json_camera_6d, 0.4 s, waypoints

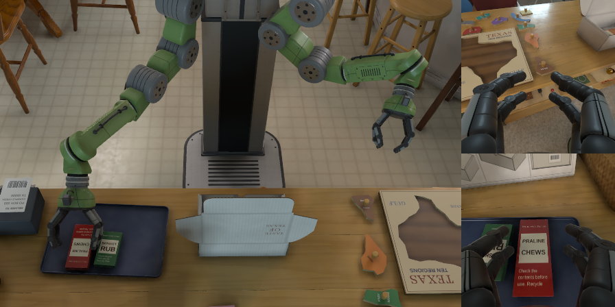R -413 238 1291, -3 100 0, -100 -3 -2, 83, tips 18 -51 146, 18 48 146, -18 49 147, -18 -48 147. L 467 -24 1431, -28 96 -6, -95 -27 17, 36, tips 18 26 147, 18 -26 147, -18 -26 147, -18 26 147. Base. Camera 1216, 4 -62 -78
{"right": {"position": [-0.413, 0.238, 1.291], "rotation": [0.022, 0.003, -1.000, -0.999, -0.030, -0.022], "gripper": 0.083, "thumb": [0.018, -0.051, 0.146], "index": [0.018, 0.048, 0.146], "middle": [-0.018, 0.049, 0.147], "ring": [-0.018, -0.048, 0.147]}, "left": {"position": [0.467, -0.024, 1.431], "rotation": [-0.150, -0.104, -0.983, -0.948, -0.268, 0.173], "gripper": 0.036, "thumb": [0.018, 0.026, 0.147], "index": [0.018, -0.026, 0.147], "middle": [-0.018, -0.026, 0.147], "ring": [-0.018, 0.026, 0.147]}, "base": [0.000, 0.000, 0.000]}

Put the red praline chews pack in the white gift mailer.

{"right": {"position": [-0.421, 0.247, 1.298], "rotation": [0.022, 0.001, -1.000, -0.999, -0.032, -0.022], "gripper": 0.074, "thumb": [0.018, -0.048, 0.146], "index": [0.018, 0.047, 0.146], "middle": [-0.018, 0.047, 0.147], "ring": [-0.018, -0.047, 0.147]}, "left": {"position": [0.468, -0.024, 1.432], "rotation": [-0.149, -0.104, -0.983, -0.948, -0.268, 0.172], "gripper": 0.036, "thumb": [0.018, 0.025, 0.146], "index": [0.018, -0.026, 0.147], "middle": [-0.018, -0.026, 0.147], "ring": [-0.018, 0.026, 0.147]}, "base": [0.000, 0.000, 0.000]}
